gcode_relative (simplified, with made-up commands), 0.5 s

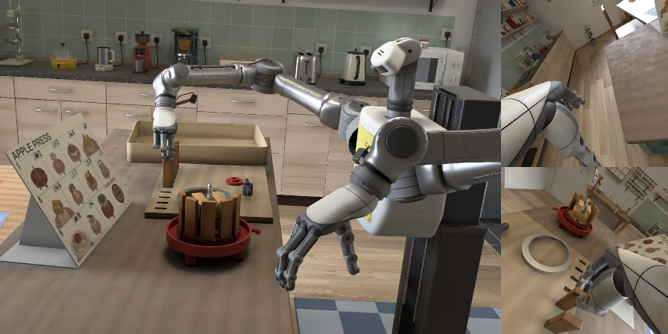R 661 -291 125, 0 0 -100, 1 100 0, 9, tips 16 37 134, 26 61 136, 7 62 136, -11 44 71. L 343 575 212, 0 0 -100, -94 -34 0, 104, tips 9 10 133, 25 -112 135, 6 -113 135, -11 -113 131. Camera 507 1340 625, -6 -95 -31, -100 4 6

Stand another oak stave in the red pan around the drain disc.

T1 G91 G1 X0.0 Y0.0 Z0.0 A0.0 B0.0 C0.0 S0.0
T1 M100 (thumb) 2.9 19.4 -7.6
T1 M100 (index) -1.9 -7.3 -3.8
T1 M100 (middle) -0.8 -5.9 -4.4
T1 M100 (ring) 0.0 -0.2 -2.7
